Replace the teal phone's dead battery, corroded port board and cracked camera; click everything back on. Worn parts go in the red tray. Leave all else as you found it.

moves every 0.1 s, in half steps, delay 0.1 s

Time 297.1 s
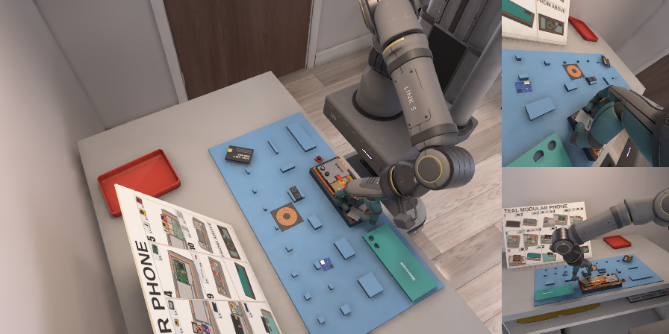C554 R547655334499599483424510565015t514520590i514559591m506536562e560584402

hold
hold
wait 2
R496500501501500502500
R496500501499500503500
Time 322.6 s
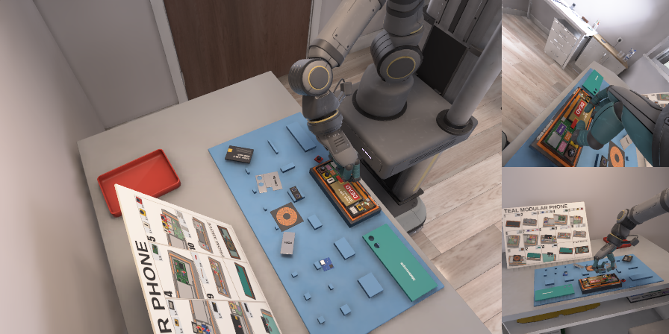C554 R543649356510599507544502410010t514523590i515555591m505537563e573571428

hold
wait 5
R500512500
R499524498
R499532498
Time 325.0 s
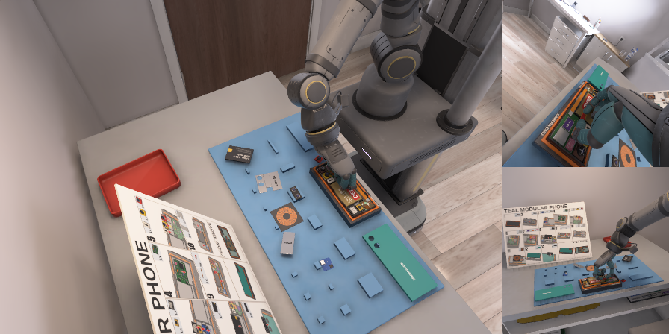C554 R543656356510599507543502410006t514525590i515552592m505537562e568572428

Rt501509496i502491495
Rm500500497
Rt501510496i502490495m500500497
R501500502
Rm500500497
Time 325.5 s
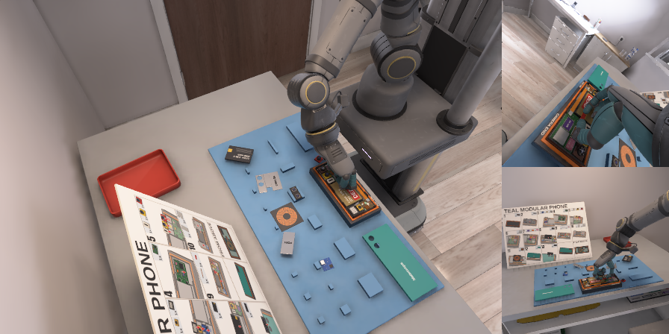C554 R543656356510599507543502410006t515526590i515552592m506537558e568572428

hold
hold
R501498502m500500498
hold
R499494503
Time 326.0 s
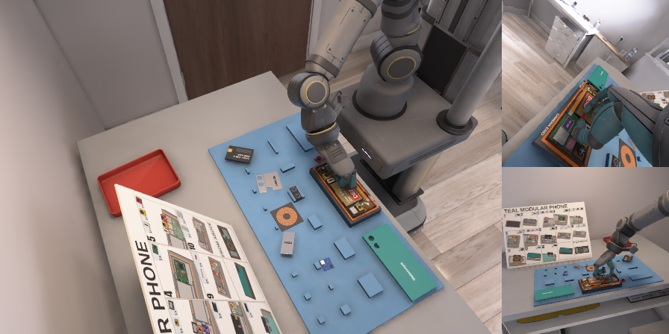C554 R543656356510599507543502410006t514526591i515552592m506537555e568572428

R498492501t501510495m500501498
R498490501t501510496i501491496
R498488501
R498486501t499496503i499503504m500499510
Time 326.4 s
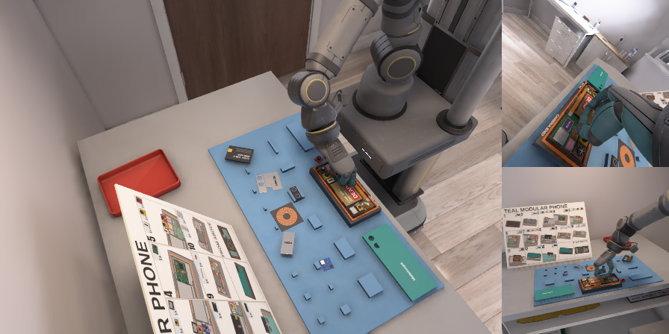C554 R543655356510599507543502410000t515534587i516543588m506538553e569572428

R498488501t500500503i500499503
R500492500499500498500t500502502
Rt500504501
Rt500501500i500499500
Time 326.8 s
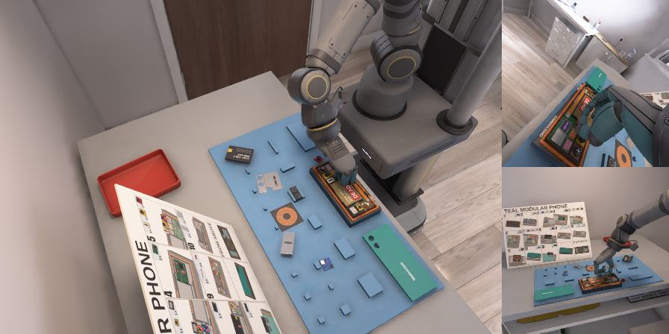C554 R543653356510599507543502410000t515533590i516543592m506536562e570572428

Rt500502499i500497499m500500499
R498498501t500500499i500499499
R498494501t500495500i499505500
R498490501t500491501i499511500m500500501
R498486501t500491500i499511500
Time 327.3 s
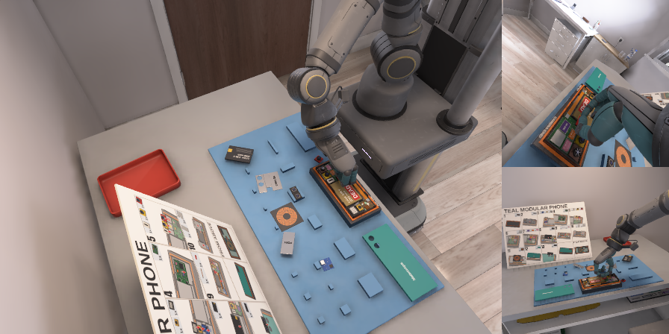C554 R543652356510599507543502410000t515529591i515548592m506536562e570572428

R500480500
R501476502
R500478500
hold
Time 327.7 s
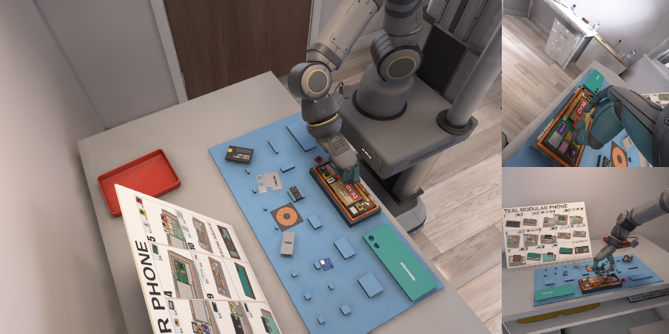C554 R543649356510599507543502410009t514524590i515555592m506536563e572571428

R498494501
hold
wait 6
R498512501501496497500
R498524501502492495500
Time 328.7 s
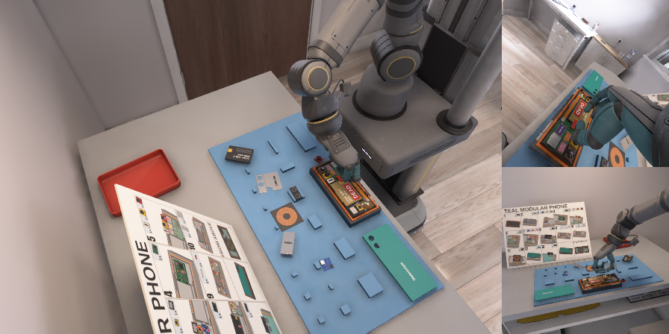C554 R543648356511599507543502410010t514524590i515555592m506536563e572571428

R496532501504490492500
R497532503502492493500
R499526503
R499520503501498497500
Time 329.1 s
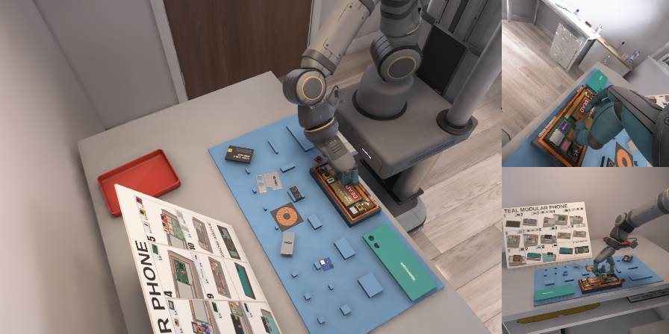C554 R543653356514599509548501412010t514524590i515555592m506536563e566573427

R500512500
R498508501
hold
hold
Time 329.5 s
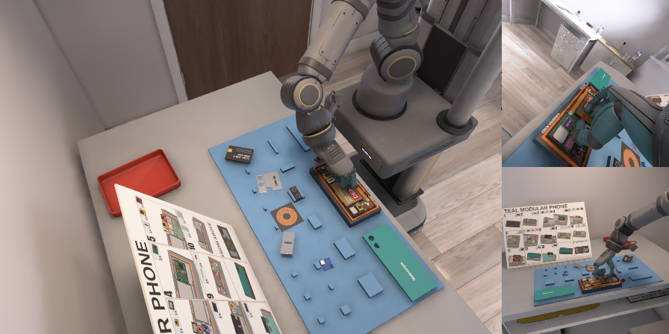C554 R543656356514598510548501412010t514524590i515555592m506536563e564573427

hold
hold
Rt500505500i500495500
hold
Ri500495500
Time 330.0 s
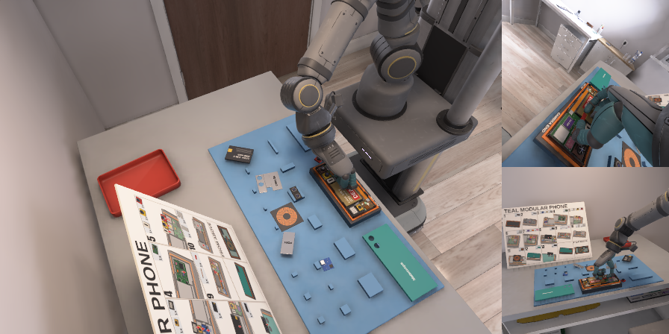C554 R543656356514598510548501412006t514526591i515553592m506536563e564573427

Rt500498499i500499499
Rt501501498i501497498m500500499
Rt501502498i501496498m500500497
hold
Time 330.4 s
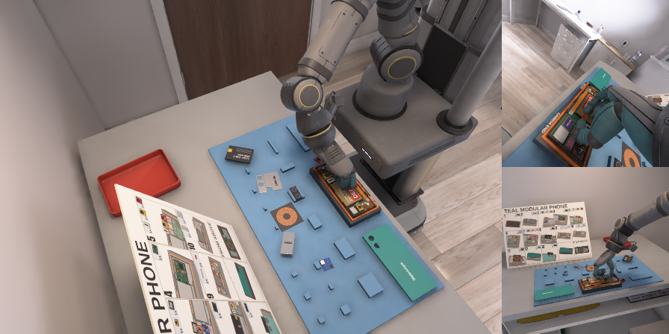C554 R543656356514598510548501412006t515526590i515552592m506536562e564573427

Rt500503499m500500497
Ri500496498m500500497
hold
R498500501m500500497
hold
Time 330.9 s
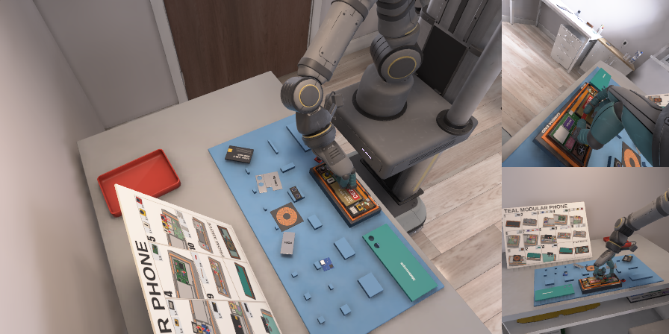C554 R543656356514598510548502412006t514526590i515552592m506537557e564573427

hold
R498496501
R498492501
R498486501
R498482501
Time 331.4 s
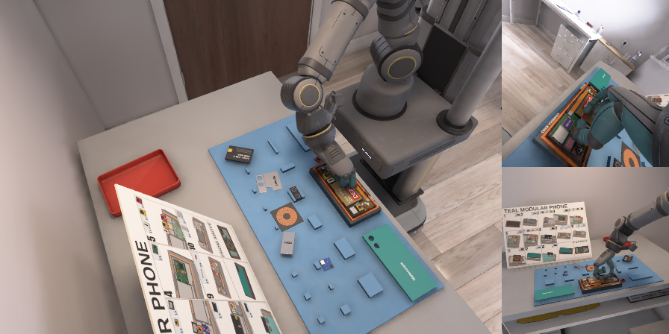C554 R543655356514598510548502412006t514526590i515552591m506537556e564573427

R501476502
R501472502t501504498i501495498m500501498
R501468502
R498468501
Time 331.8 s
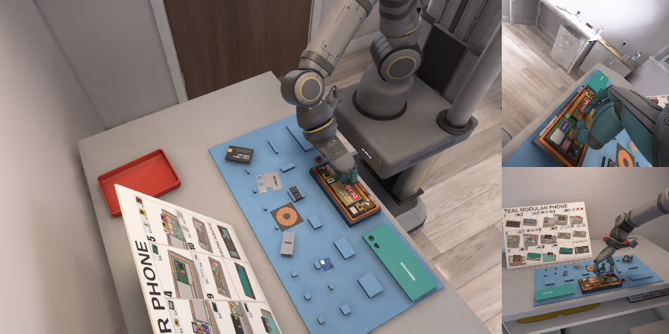C554 R543651356514599510548502412006t515525590i515551591m506537554e567572427

R498476501
hold
hold
hold
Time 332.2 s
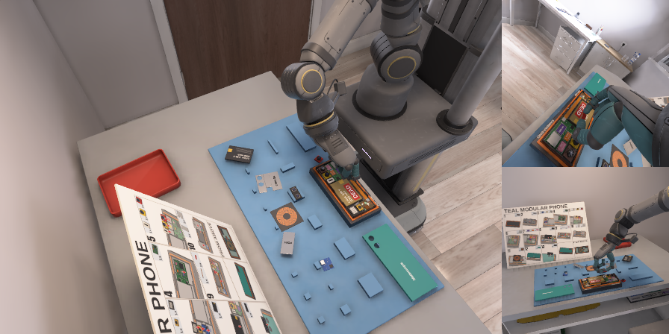C554 R543648356514598510548501412006t515525590i515551591m506538554e568572428

hold
R485498493501514502500
R470498485503530503500
R455496480504544505500
R452496476504548507500
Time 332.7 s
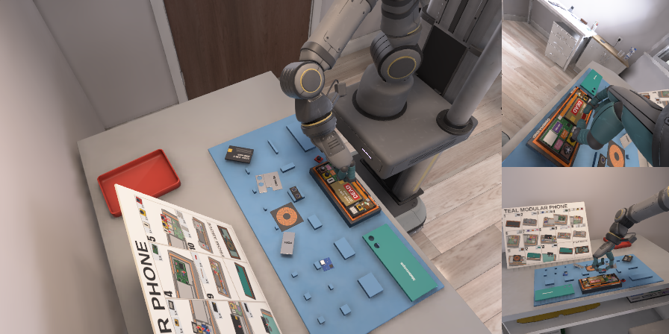C554 R539648354514599509537503407006t515525590i515551591m506538554e568572427

R450498477504548507500
R452500476506548506500
R452506478506548506500
R456514477506550506500
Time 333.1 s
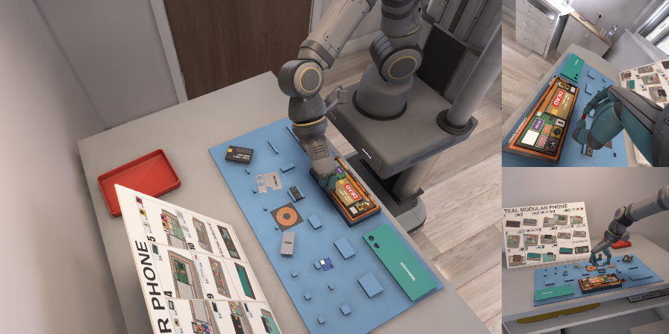C554 R531648350513599509510508401006t515525590i515551591m506538554e568572427

R464526483506550504500
R475536488508550504500
R485544494508548504500
R493548498508546504500
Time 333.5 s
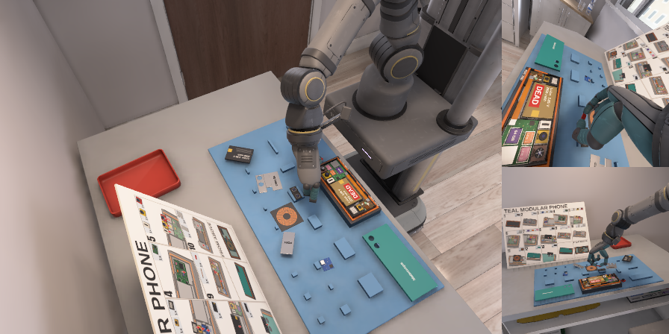C554 R526654348514599510478513403006t515525590i515551591m506538554e567573425

R496548499505534502500
R498544501503522501500
R498534501
R500522500
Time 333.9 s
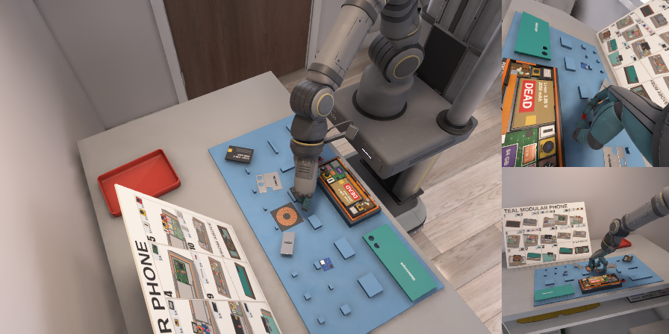C554 R526661348515598509466514407006t515525590i515551591m506538554e566573424

hold
hold
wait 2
R499498503t500503499i500498499m500500499
R499496503t500500501i500499500m500499500
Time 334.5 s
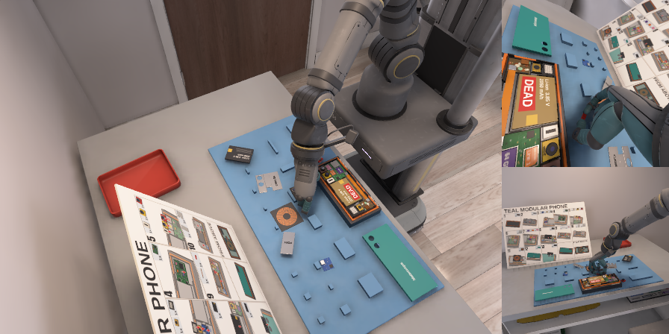C554 R526662348514599509466514407006t515525590i515551591m506538554e566573424

R499494503t500499500i500501500m500500501
R500490500t500498500i500502500m500500501
R500486500
R500480500t500499500i500503500m500500503
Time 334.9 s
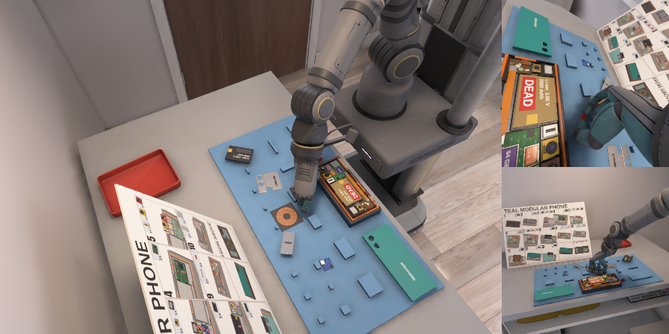C554 R526661348514599509466514407009t514524590i515553591m506537554e566573424

R498474501m500500505
R498472501m500499506
hold
Rm500500503
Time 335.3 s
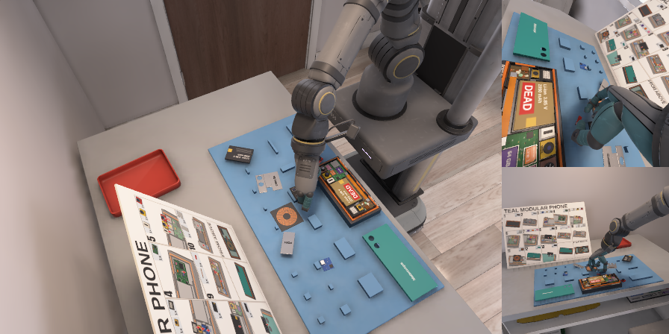C554 R526657348514599509466514407009t514524590i515555591m506536560e568572424

R498496501
hold
hold
hold
R501482502498516501500t500505500i500495500
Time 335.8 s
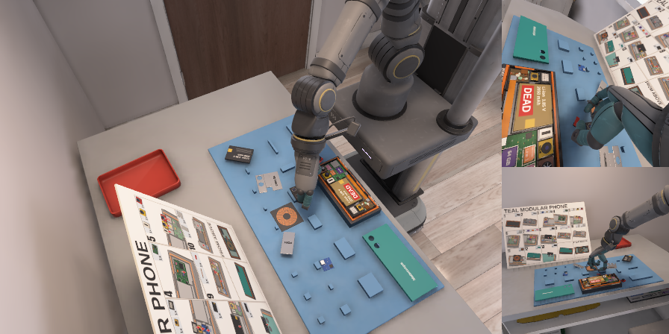C554 R526656348514599509466514407010t514524590i515555591m506537562e568572424

R501464502494532502500t500502499i500498499
R506452500492544503500t500501500i500499500
R513450495491548503500t500499500i500499500
R524458490492548503500t500501499i500497499m500500499
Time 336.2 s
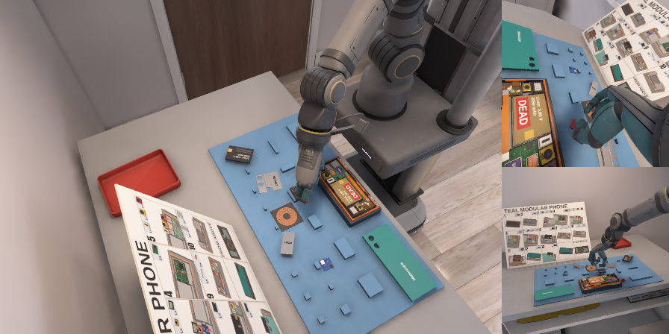C554 R527650347515599503448510415006t514526590i515552591m506537562e576571426

R532464483491550505500t500503500i500498500m500500501
R540472480493550504500t500501500i500499500m499500500
R543478477492550507500i500500501m499500501
R548484479494550506500
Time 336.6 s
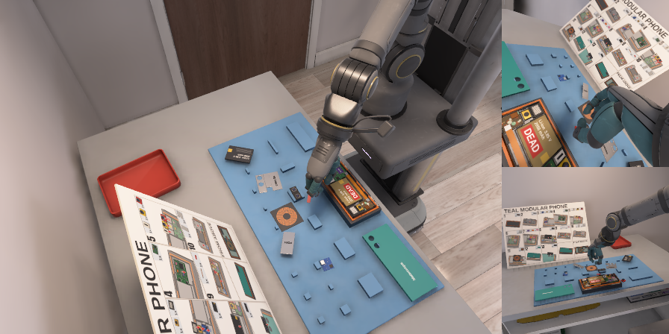C554 R534645344511599494424505435004t514527590i515551591m505537562e584570428

R551486482494548506500t500503499i500497499m500500499
R563486487494542506500t501500500i500499500m501500500
R576488493495532504500t500502499i500498499m500500499
R585498502497520503500t500500501i500501501m500500501
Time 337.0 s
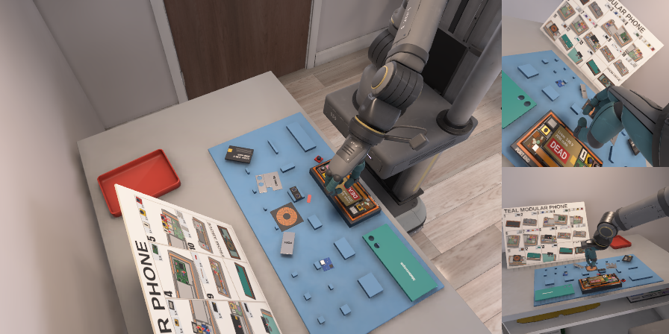C554 R543643342506599490412500452002t515528590i515549591m505537562e591570429

R584510509e556506515
R563530510e538506506
R536540507
R514536504
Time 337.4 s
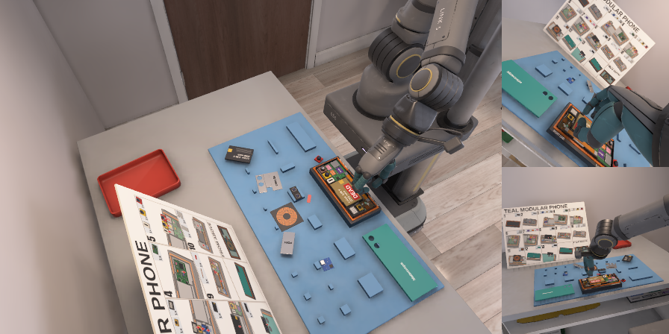C554 R554646343505599489410499456002t515528590i515550592m505536562e598571431

hold
hold
hold
hold
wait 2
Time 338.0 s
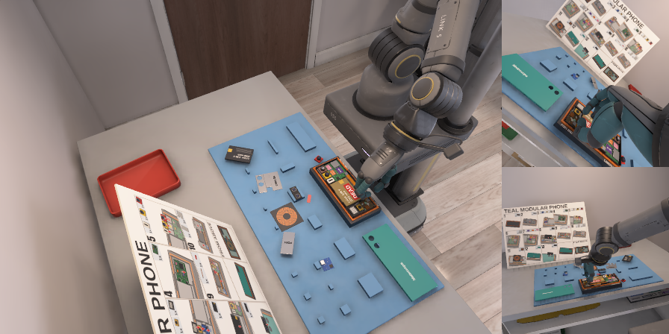C554 R555649343505599489410500456002t515528590i515550592m505537562e597571430

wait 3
R498512501
R498524501
R496532501
R497532499
R498526501499500498500
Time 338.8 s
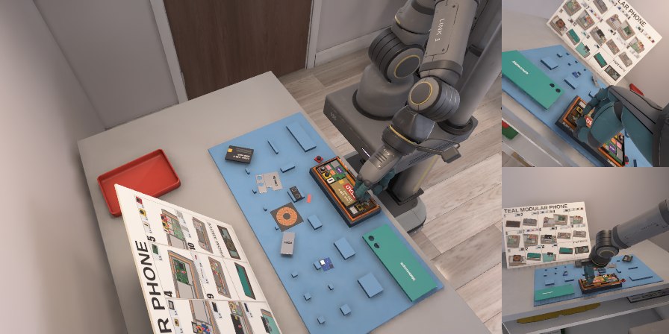C554 R555653343505599489410500456002t515528590i515550592m505537562e595571429

R498520501
R498514501
R498508501
hold
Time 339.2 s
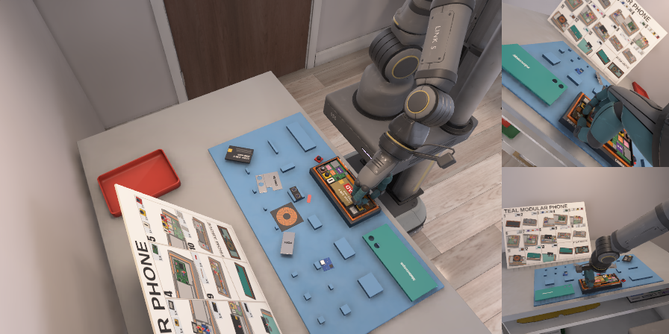C554 R555656343506599489410500456002t515528590i515550592m505537562e593570427

hold
R498500501
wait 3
Rt500505500i500495500
hold
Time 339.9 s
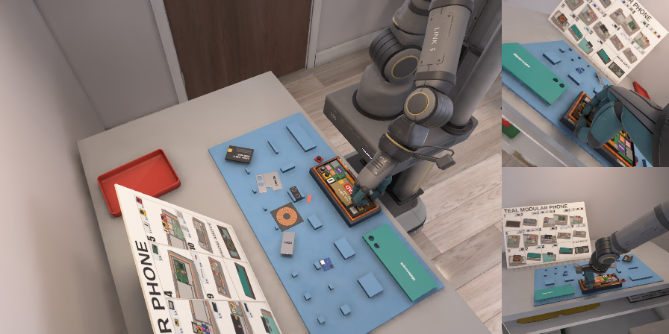C554 R555656343506599489410500456001t515529591i515549592m505537562e593570427

Ri501494500
Rt500499499i500499499
Rt501502498i501497497m500500499
Rt501506496i501494495m500500497
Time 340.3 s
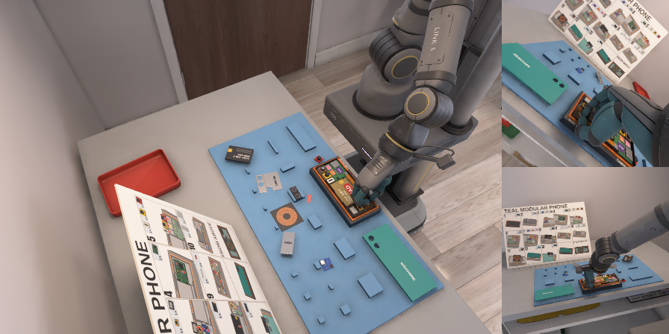C554 R555656343506599489410500456000t515531590i516546592m505537561e593570427

Rt501509496i502491495
Rm500500497
Rt501509495m500500497
hold
Rm500500497
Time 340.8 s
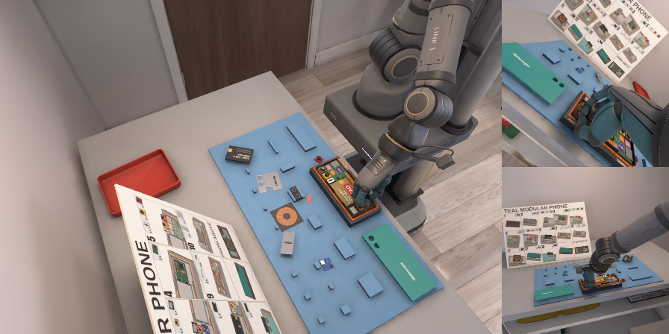C554 R555656343506599489410500456000t515531591i518545592m505537558e593570427

hold
R500496500
Rm500500498
R498494501
R498494501
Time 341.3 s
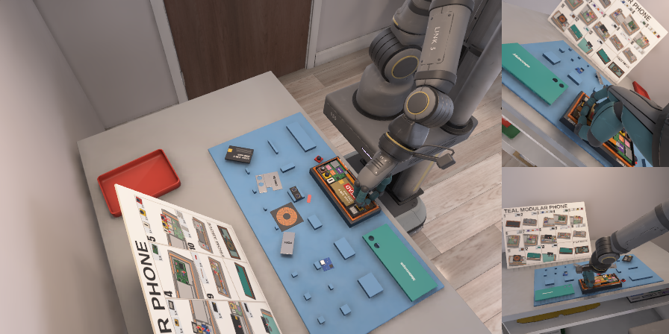C554 R555656343506599489410500456000t515531590i518545592m505537555e593570428

Rm500501498
hold
hold
R498498501
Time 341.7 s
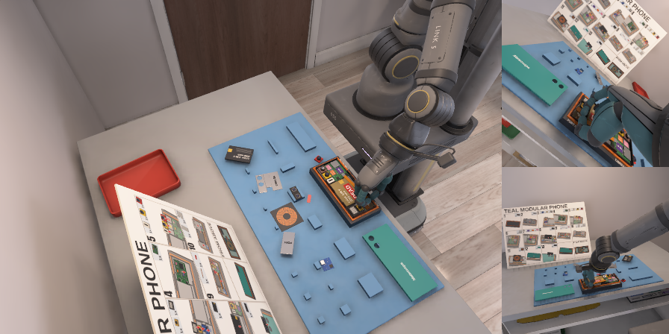C554 R555655343506599489410500456000t515531590i518545592m505538553e594570428

R498496501
R498492501t501509495
R498490501t501508496i499493496
R498486501
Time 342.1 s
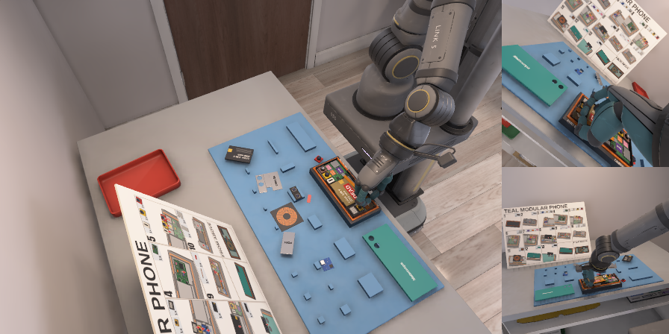C554 R555655343506599489410500456000t515531590i518545592m505538552e594570428

R498482501
R498478501t502508496
R498476501
R498474501
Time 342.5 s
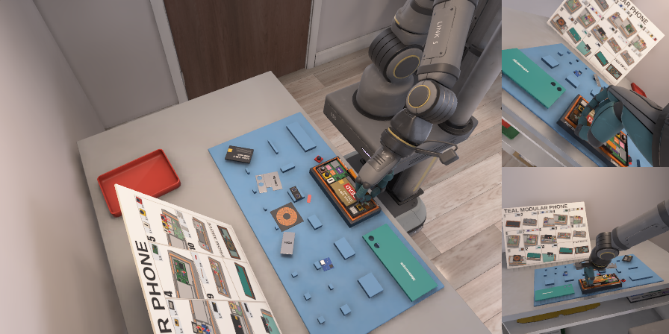C554 R555652343506599489410500456000t515531591i516546592m505538552e596571429

R498476501
hold
R498490501
hold
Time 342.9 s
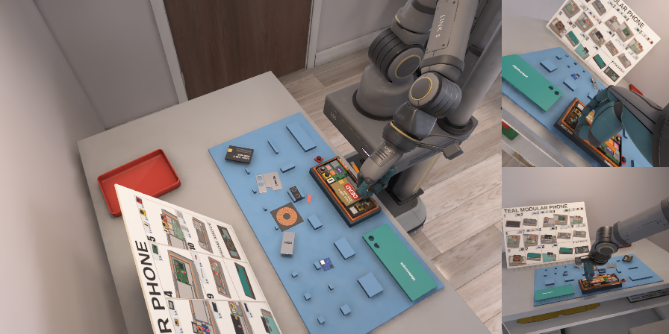C554 R555648343506599489410500456000t515531591i516546592m505538552e597571430

hold
hold
R492502477502508499500
R486500452502514499500
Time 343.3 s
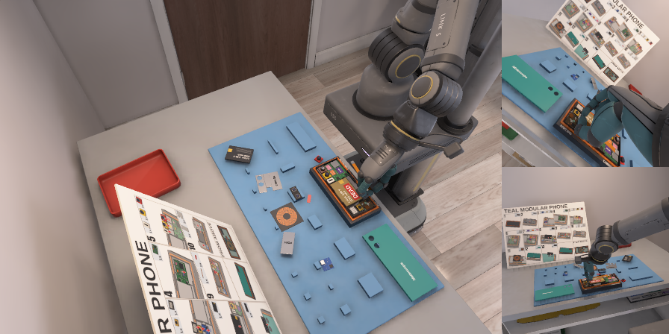C554 R555648342506599489410500457000t515531591i516546592m505538552e596571430

R477494427499520498500i501494496e329506446
R473488416496524499500
R471490409494526500500
R469500397496530501500t501507496
